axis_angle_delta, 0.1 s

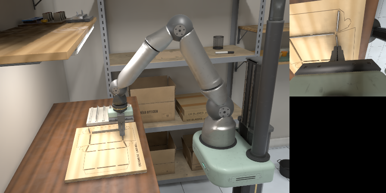R 468 -95 930, 1 0 -100, -100 -2 -1, 1. Base. Camera 456 963 1515, -9 -93 -36, -99 12 -5

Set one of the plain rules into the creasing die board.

position: 0.0 0.0 -0.1; rotation: -0.54 0.83 -0.13 0.2; gripper: 0.0
